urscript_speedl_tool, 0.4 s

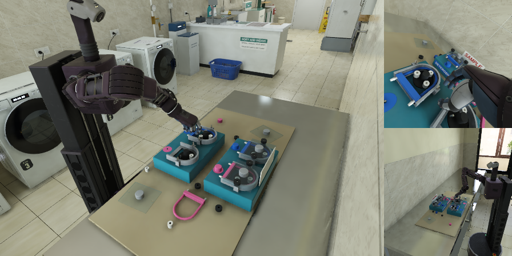R -25 543 812, 8 98 17, 96 -3 -28, 30, tips 12 18 104, 20 61 106, 5 61 105, -9 34 55, -18 33 49. Base. Camera 691, -2 55 84, 100 5 0

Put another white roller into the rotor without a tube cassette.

speedl(in_tool([-0.272, 0.008, -0.023, 0.16, -0.10, -0.87]), a=5)
rq_move(159)
set_thumb([0.000, 0.000, 0.000])
set_index([0.000, 0.000, 0.000])
set_middle([0.000, 0.000, 0.000])
set_ring([0.000, 0.000, 0.000])
set_little([0.000, 0.000, 0.000])
set_base([0.000, 0.000, 0.000])
